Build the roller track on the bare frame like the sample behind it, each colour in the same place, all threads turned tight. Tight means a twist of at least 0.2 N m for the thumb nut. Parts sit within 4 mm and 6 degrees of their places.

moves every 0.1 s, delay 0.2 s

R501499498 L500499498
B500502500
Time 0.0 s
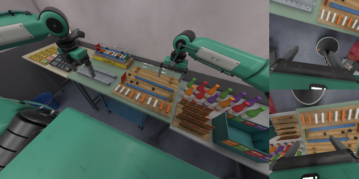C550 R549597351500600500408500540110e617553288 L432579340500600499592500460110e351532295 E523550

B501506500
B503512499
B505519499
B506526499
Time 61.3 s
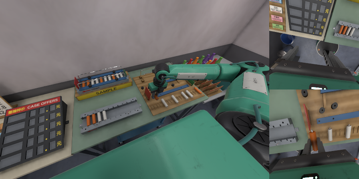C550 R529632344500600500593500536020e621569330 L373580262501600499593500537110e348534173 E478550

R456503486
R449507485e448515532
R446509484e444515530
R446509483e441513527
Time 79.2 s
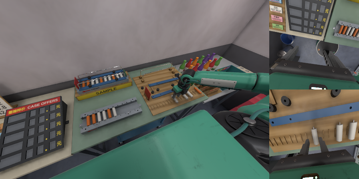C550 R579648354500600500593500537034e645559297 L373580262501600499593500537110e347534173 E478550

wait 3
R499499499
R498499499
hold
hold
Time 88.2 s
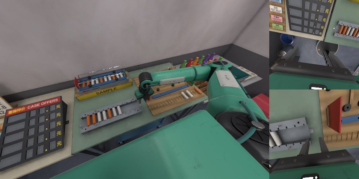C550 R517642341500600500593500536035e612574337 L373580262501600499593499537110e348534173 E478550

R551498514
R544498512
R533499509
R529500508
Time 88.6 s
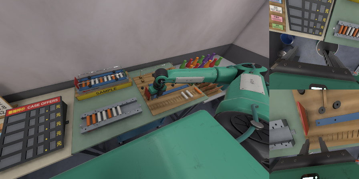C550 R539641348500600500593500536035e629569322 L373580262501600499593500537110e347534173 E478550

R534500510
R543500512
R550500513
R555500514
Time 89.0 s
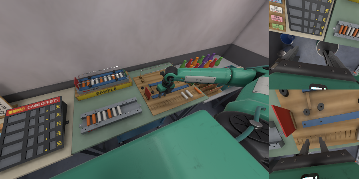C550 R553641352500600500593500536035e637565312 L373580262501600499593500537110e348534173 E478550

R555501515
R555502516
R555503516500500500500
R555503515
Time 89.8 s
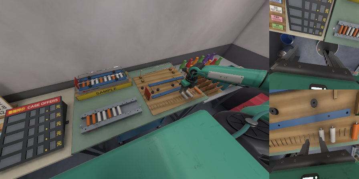C550 R599643365500600500593500536035e647556291 L373580262501600499593500537110e347534173 E478550

R555505516
R553507515
R548506514
R539505511
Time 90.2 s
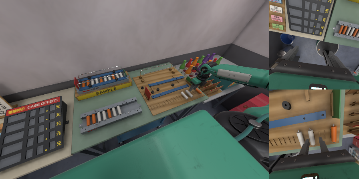C550 R622646372499600500593501536035e647556289 L373580262501600499593500537110e347534173 E478550

R527503507
R515501503
hold
hold
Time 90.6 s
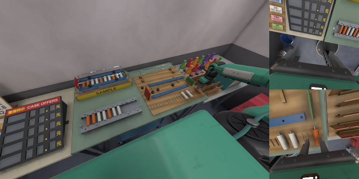C550 R636648376499600500593501536035e647556291 L373580262501600499593500537110e347534173 E478550

hold
hold
hold
hold
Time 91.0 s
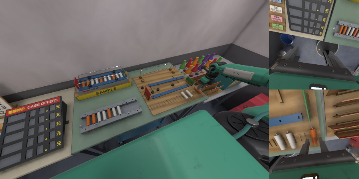C550 R637648376500600500593500536035e647556291 L373580262501600499593500537110e347534173 E478550

R499498499
R498498499
hold
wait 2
R500504499
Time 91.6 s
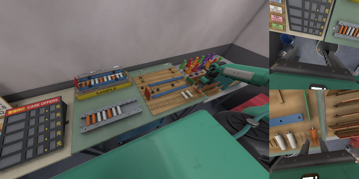C550 R637648376500600500593500536035e647556291 L373580262501600499593500537110e347534173 E478550

R500509499
R500513498
R500516499
R500514499
R500510499
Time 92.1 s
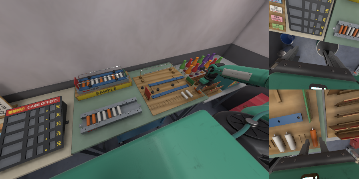C550 R637653376500600500593500536035e646557293 L373580262501600499593500537110e347534173 E478550

R500505498
hold
hold
hold
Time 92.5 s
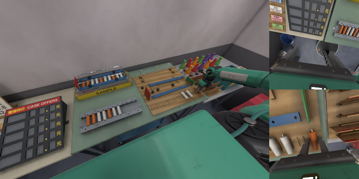C550 R637657376500600500593500536035e646558294 L373580262501600499593500537110e347534173 E478550

R499499499500500500477
hold
hold
hold
R499495499
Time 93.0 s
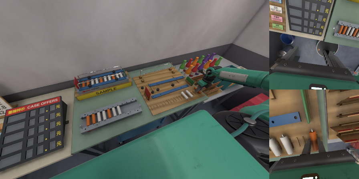C550 R637657376500600500593500536021e646558294 L373580262501600499593500537110e347534173 E478550

R499489499
R494482498
R484477495
R471478490
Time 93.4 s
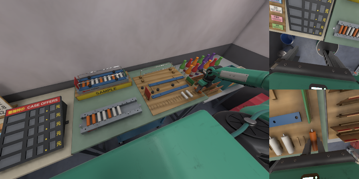C550 R636654376500600500593500536020e646557293 L373580262501600499593500537110e347534173 E478550

R457483486
R451488485
R454491486
R463493489
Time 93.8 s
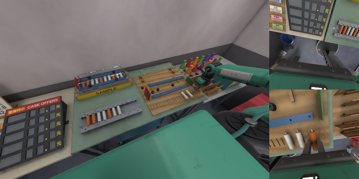C550 R622646372500600500593500536020e647555290 L373580262501600499593500537110e347534173 E478550

R471494491
R470495490
R461493488
R452491486
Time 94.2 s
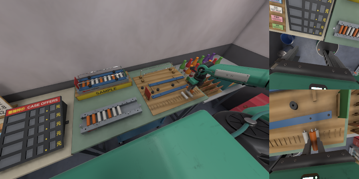C550 R607644368500600500593500536020e647555291 L373580262501600499593500537110e347534173 E478550

R448490484
R446490483
R446490483
R446490483
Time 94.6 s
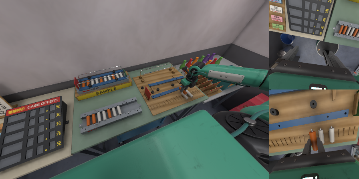C550 R587641362500600500593500536020e645558296 L373580262501600499593500537110e347534173 E478550

R446490484e486510530
R446490484e482509534
R446489484e478508536
R448490485
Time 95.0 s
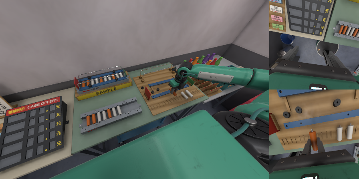C550 R564637356500600500593500536020e639563308 L373581262501600499593500537110e347534173 E478550

R452490485
R460492487
R470494490
R472496491
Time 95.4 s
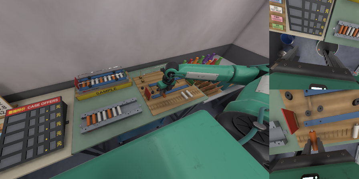C550 R543633350500600500593500536020e630566321 L373581262501600499593500537110e348534173 E478550

R465497489e472505528
R456500487
R449504485
R447508484
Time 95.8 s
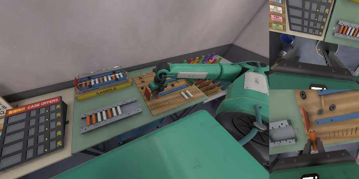C550 R529632346500600500593500536020e618569333 L373580262501600499593500537110e347534173 E478550

R447510483
R447512483e444516528
R447513483e443513525
R448513484501500501500e443516519
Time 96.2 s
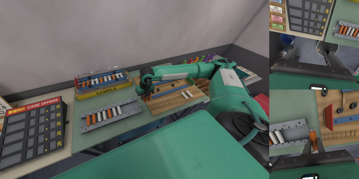C550 R504636338500600500593500536020e596576346 L373580262501600499593500537110e348534173 E478550

R449512484e443517514
R455513486e449516509
R466516489e462513505
R480518493
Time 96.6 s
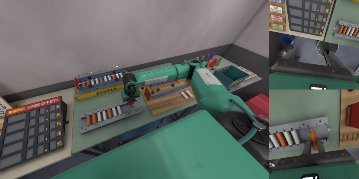C550 R484641333500600500593500536020e573582353 L373580262501600499593500537110e348534173 E478550

R492516497
R499512499
hold
hold
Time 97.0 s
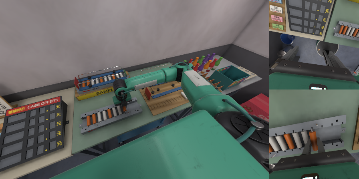C550 R476649330499600500593500536020e567586353 L373580261501600499593500537110e348534173 E478550

hold
hold
hold
R502499500
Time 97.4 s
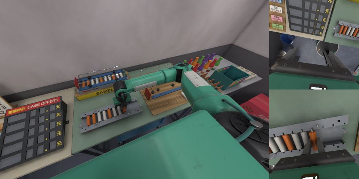C550 R476649330499600501593500536020e567587353 L373580262501600499593500537110e348534173 E478550

R503499500
hold
hold
hold
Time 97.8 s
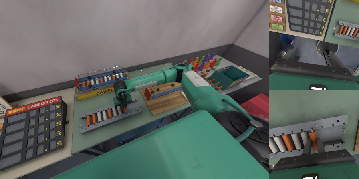C550 R477649331499600501593500536020e567587353 L373580262501600499593500537110e348534173 E478550

R501503499
R501507499500500499500
R501510499
R501510499
R501509499
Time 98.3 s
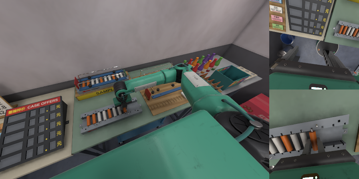C550 R477652330500600500593499536020e567588353 L373580262501600499593500537110e348534173 E478550

R501507499
hold
hold
hold
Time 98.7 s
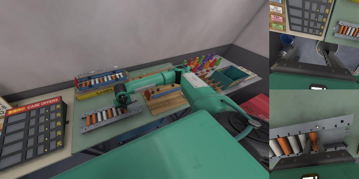C550 R477655330500600500593499536021e566590352 L373580262501600499593500537110e348534173 E478550

R501499499500500500510
R501499499500500500508
hold
hold
R501496500
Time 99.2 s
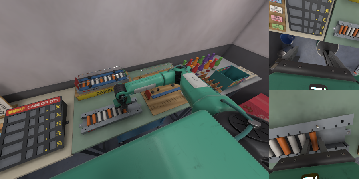C550 R477655330500600500593499536028e566590352 L373580262501600499593500537110e348534173 E478550

R501491500
R505483501
R512476502500500501500
R524476506500500501506
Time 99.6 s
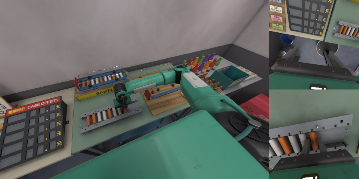C550 R477653330500600500593499536028e567588353 L373580262501600499593500537110e348534173 E478550

R538483509
R548489512500500500504
R553492513e555484486
R554494513e555483482
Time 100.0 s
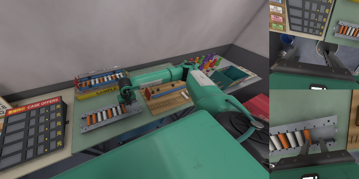C550 R489644333500600501593500536036e583582351 L373580262501600499593499537110e348534173 E478550

R554495513
R553495513
R553496513
R553497513
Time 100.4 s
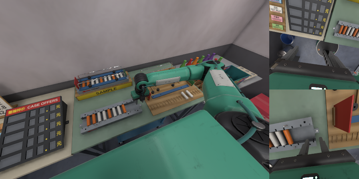C550 R511642339499600501593500536036e606576341 L373580262501600499593499537110e348534173 E478550

R552498513
R545499511
R535500508
R529500507
